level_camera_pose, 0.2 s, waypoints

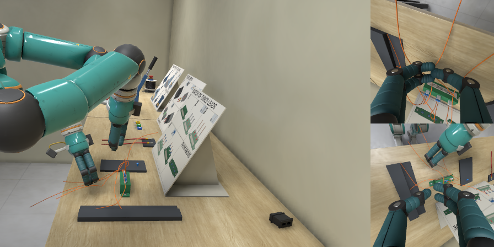R -152 265 880, -15 90 41, -1 -41 91, 4, tips 0 -10 143, 12 10 145, -12 11 145. L -224 408 951, 41 89 -17, -33 33 88, 0, tips 0 6 131, 12 -3 132, -12 -2 132. Base. Camera 435, 2 22 98, 100 -9 0
R462566470485590541499459591004t500500500i500500500m500500500 L444602488541589483467533588000t500500500i500500500m500500500 B500500500

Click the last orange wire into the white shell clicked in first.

R463561473476586545523460589011t500496502i500503501m500502502 L444601488t500495496i500505496m500504497
